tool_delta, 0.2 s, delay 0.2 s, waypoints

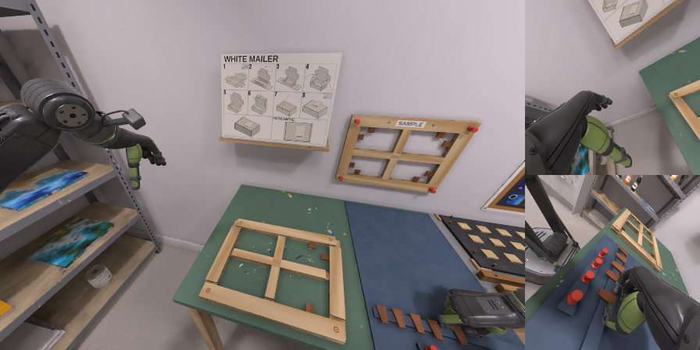R 491 574 163, -4 100 1, -97 -4 25, 8, tips 18 30 107, 18 62 108, 6 43 66, -10 40 59, -21 40 53. L -308 252 406, 0 100 1, -5 1 -100, 96, tips 15 12 123, 21 -106 124, 4 -106 125, -13 -107 122, -28 -104 102. Base. Camera 590, 0 54 84, 100 0 0

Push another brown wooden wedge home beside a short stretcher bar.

R500506474500500500492t500508496i500492496m500500498r500500500l500501498 L500500500499500500500 B500500500
